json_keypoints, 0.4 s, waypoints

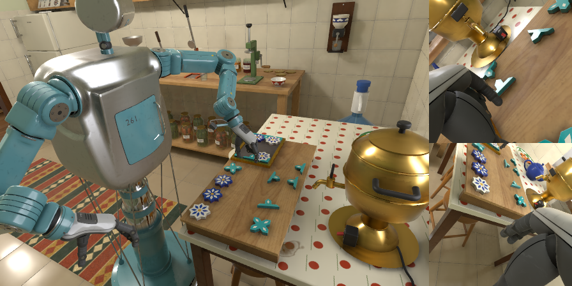R 307 -369 196, 0 0 -100, 57 82 0, 96, tips 15 -12 123, 21 106 124, 4 106 125. L 439 214 134, 1 0 -100, -98 18 -1, 41, tips 15 -9 125, 15 -85 125, 6 -44 74. Base. Camera 750 -607 694, -42 77 -48, 89 45 -8
{"right": {"points": [307.1, -368.5, 315.5, 274.1, -416.4, 195.6, 340.4, -321.2, 195.4], "thumb": [15.1, -12.1, 123.1], "index": [21.2, 105.7, 124.2], "middle": [4.1, 106.3, 125.3]}, "left": {"points": [437.9, 213.3, 254.3, 408.7, 219.2, 134.1, 468.7, 208.3, 134.4], "thumb": [14.8, -8.5, 124.6], "index": [15.0, -85.3, 125.5], "middle": [6.4, -43.8, 74.0]}, "base": [0.0, 0.0, 0.000]}

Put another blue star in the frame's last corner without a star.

{"right": {"points": [307.3, -368.8, 315.5, 274.3, -416.7, 195.6, 340.6, -321.6, 195.5], "thumb": [15.0, -12.0, 123.1], "index": [21.2, 105.6, 124.3]}, "left": {"points": [390.5, 53.8, 240.8, 362.8, 66.9, 120.8, 418.8, 41.7, 120.8], "thumb": [14.9, -8.1, 124.6], "index": [15.0, -85.5, 125.5], "middle": [6.4, -44.0, 74.1]}, "base": [0.1, 0.0, 0.000]}
